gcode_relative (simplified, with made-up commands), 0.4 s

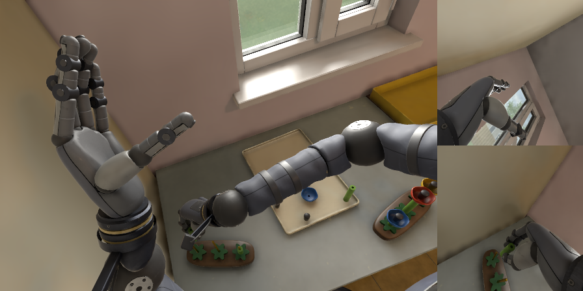R 473 216 161, -9 28 -96, 95 30 0, 9, tips 15 32 124, 23 57 125, 6 56 125, -10 43 56, -22 42 51. L 401 171 682, 5 -80 60, -71 -45 -55, 96, tips 15 12 123, 21 -106 124, 4 -106 125, -13 -107 122, -28 -104 102. Camera 193 171 811, 59 -20 -78, -50 -85 -17

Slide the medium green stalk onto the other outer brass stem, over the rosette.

T1 G91 G1 X-6.3 Y19.7 Z-8.6 A-5.2 B-4.3 C0.3 S0.0
